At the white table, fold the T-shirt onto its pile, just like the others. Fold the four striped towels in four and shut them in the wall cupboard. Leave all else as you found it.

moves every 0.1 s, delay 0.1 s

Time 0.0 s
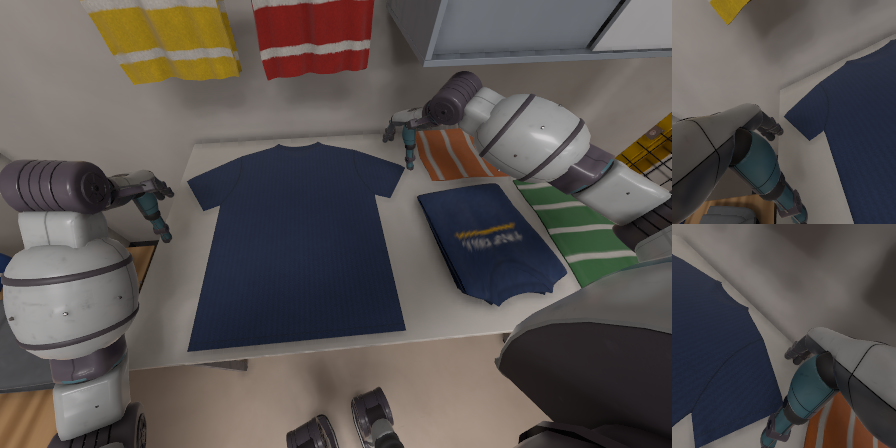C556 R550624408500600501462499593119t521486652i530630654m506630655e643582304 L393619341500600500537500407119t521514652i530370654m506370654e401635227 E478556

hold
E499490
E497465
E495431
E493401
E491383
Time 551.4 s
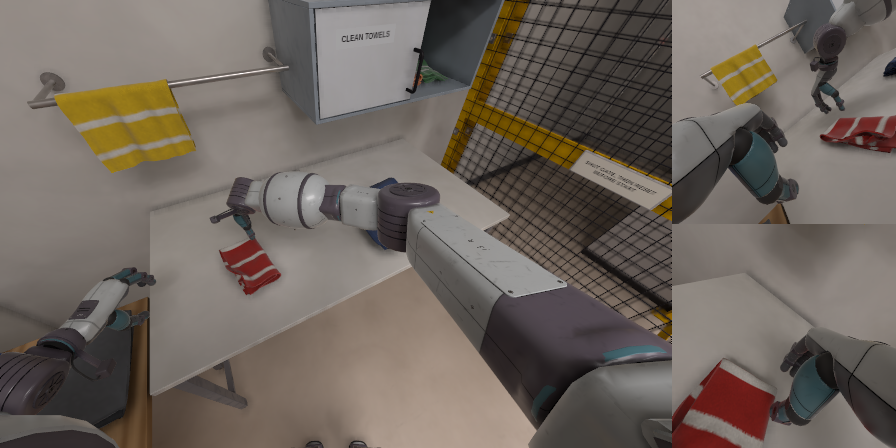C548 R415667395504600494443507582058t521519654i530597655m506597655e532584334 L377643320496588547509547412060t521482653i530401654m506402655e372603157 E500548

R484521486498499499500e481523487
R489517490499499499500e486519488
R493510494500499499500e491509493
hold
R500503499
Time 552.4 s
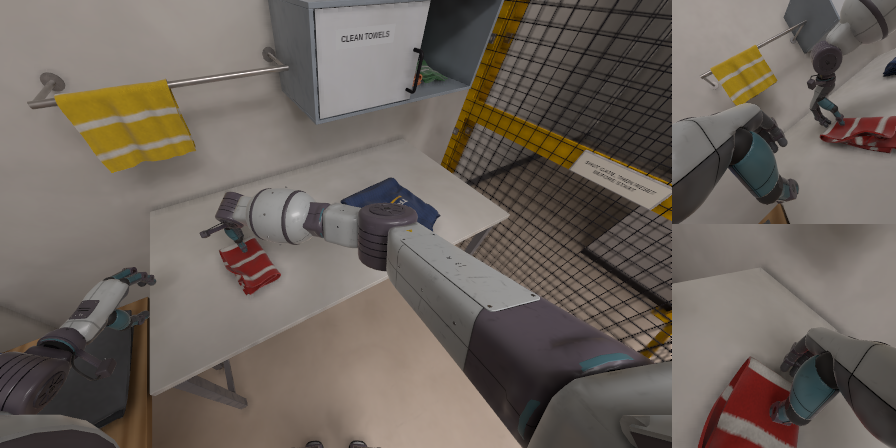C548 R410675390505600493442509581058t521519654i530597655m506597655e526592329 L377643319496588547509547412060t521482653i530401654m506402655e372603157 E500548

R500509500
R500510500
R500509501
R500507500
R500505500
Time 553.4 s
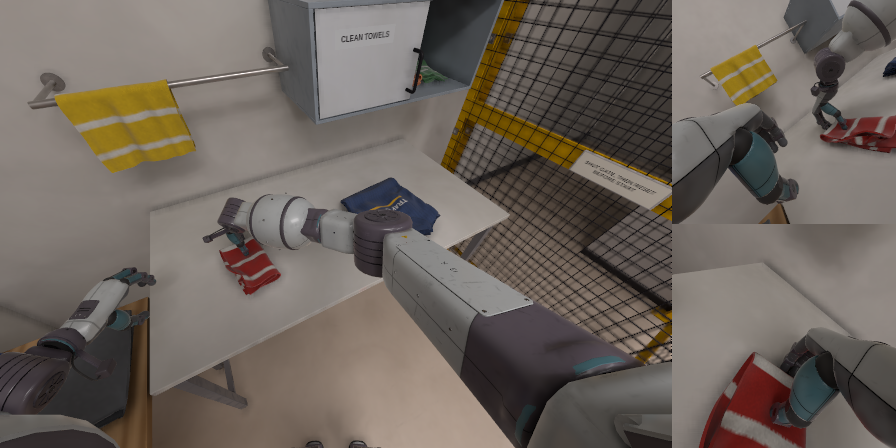C548 R409680390506600492442510581058t521519653i530597655m506597655e523594327 L377643319496588547509547412060t521482653i530401654m506402655e372603157 E500548

R501503500
Rt501502501
R500504500t502502501
hold
Ri500500499
Rt502502500
Rt501503500i500498500m500498500
R501503500t501505500i500496501m500494500
hold
R501504500t501505500i500495500m500494500
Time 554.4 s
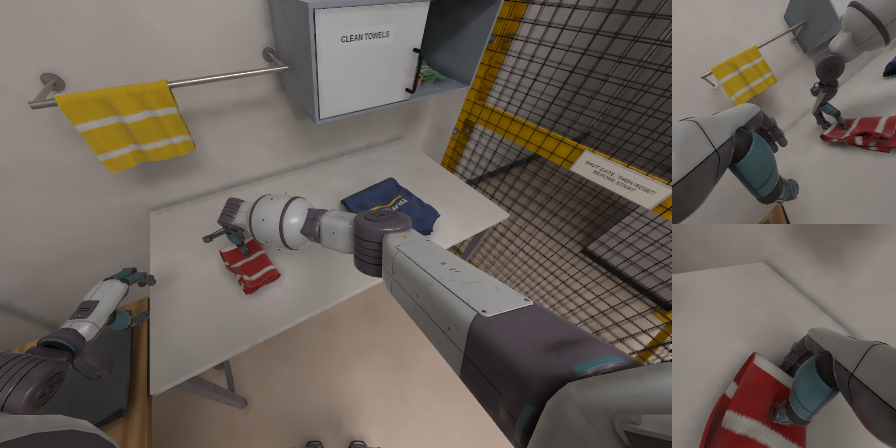C548 R409680390506600492442510581053t520520653i530594655m506593655e523594327 L377643319496588547509547412060t521482653i530401654m506402655e372603157 E500548

R501504499t501505500i500493500m500494500
R502504499i500493500m500494500
Rt501505500i500494500m500494500
R501504500t501506500i500493500m500494500
R501504499i500493500m500494500
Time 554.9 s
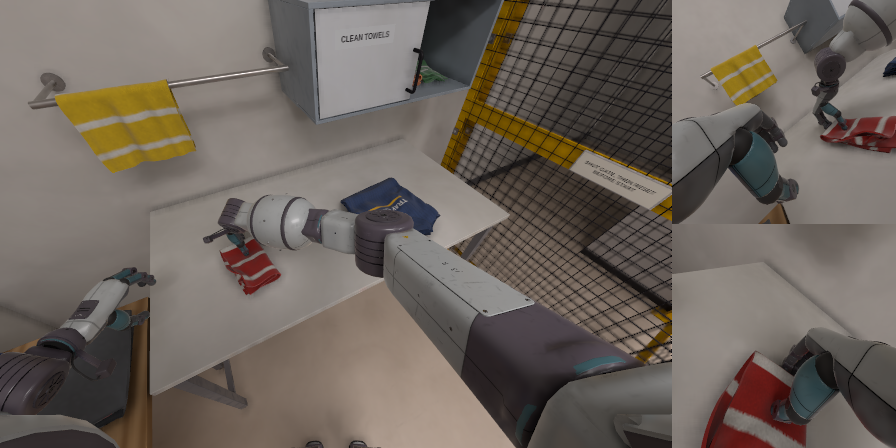C548 R410680389506600492442510581042t521522654i529584655m506584655e524594327 L377643319496588547509547412060t521482653i530401654m506402655e372603157 E500548

Rt501502500i500493500m500494500
R502504499i500493500m500494500
Ri500493499m500494499
Ri500493499m500494499
R501504499i500493500m500494500
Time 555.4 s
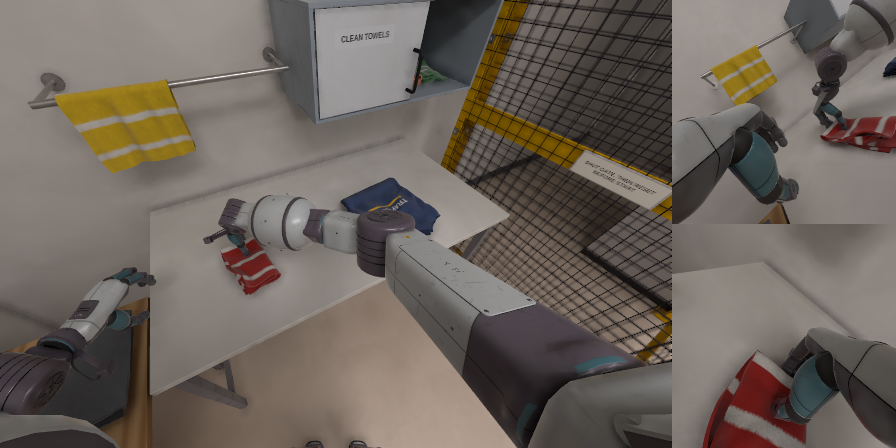C548 R410680389506600492442510581029t521524653i529572655m506574654e525594327 L377643319496588547509547412060t521482653i530401654m506402655e372603157 E500548

Rm500495500
R502505498i500494500m500495500
Ri500493499m500494500
Ri500493499m500495500
R502505499i500494499m500494500
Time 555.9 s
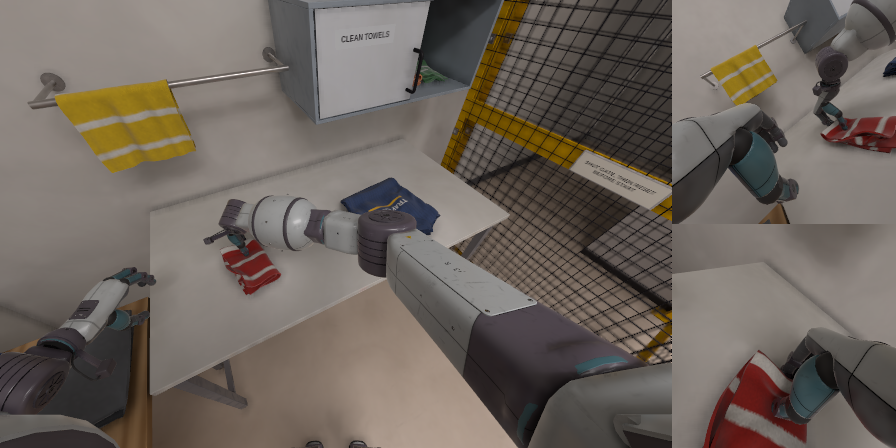C548 R410680388506600492442510581020t521525653i530564655m506566655e525595327 L377643319496588547509547412060t521482653i530401654m506402655e372603157 E500548

Rt501505500i500497499m500499499
R501505499t501518497i500490496m500495497
Rt503530493i499484493m501491495
Rt504539488i499480490m501488494
hold
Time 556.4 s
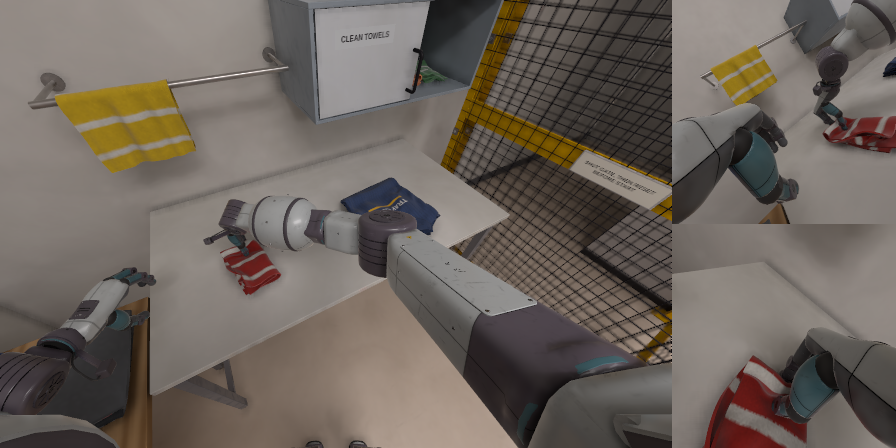C547 R411680388506600492442510581010t521529653i529557653m506561653e526595328 L377643319496588547509547412060t521482653i530401654m506402655e372603157 E500548

hold
Rt503536489m501490496
hold
Rt503536489m500488495
Rt503536488
